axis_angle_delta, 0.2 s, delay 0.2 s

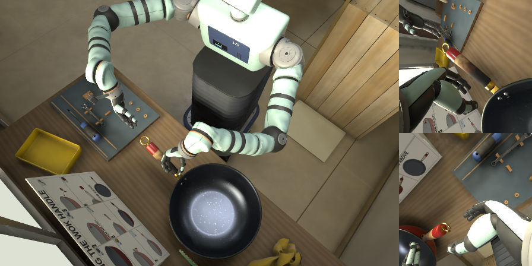R 617 -97 185, 13 93 -34, -5 -34 -94, 63, tips 13 1 104, 18 76 105, 3 77 105. L 668 113 150, 46 28 -84, -12 96 25, 26, tips 12 -20 105, 18 -59 105, 3 -59 105. Base. Camera 905 305 1070, -39 -20 -90, -55 83 6

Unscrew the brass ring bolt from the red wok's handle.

right position: 0.3 0.4 -0.6; rotation: -0.20 0.77 -0.60 0.1; gripper: 2.8; thumb: 0.0 1.9 0.0; index: 0.0 -1.8 0.0; middle: 0.0 -1.9 0.0
left position: 0.2 0.2 -0.6; rotation: -0.17 0.68 0.72 0.1; gripper: 2.6; thumb: 0.0 0.0 0.0; index: 0.0 0.0 0.0; middle: 0.0 0.0 0.0
base: 0.0 0.0 0.0
